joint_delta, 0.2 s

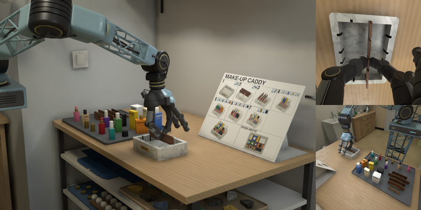R joints 79 70 70 108 -77 61 18, 623 -338 78, 9 0 -100, 99 9 9, 0, tips 0 -12 175, 30 99 175, 0 10 177, -30 99 175. Torso joints 531. Camera -156 -1680 544, 48 85 -22, 87 -50 -1

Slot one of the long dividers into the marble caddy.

R497504492499494493502500t500511495i500500500m500482491r500500500
